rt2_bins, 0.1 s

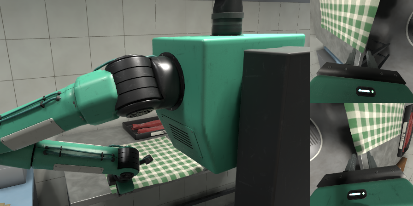R 303 -154 36, 63 -6 -77, 77 -6 64, 34. L 336 206 38, 64 -7 -77, -76 5 -64, 34. Base. Camera -440 480 567, 84 -47 -27, -49 -87 -3

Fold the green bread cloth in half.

0 129 128 127 128 128 128 176 129 128 127 128 128 128 177 128 128 128
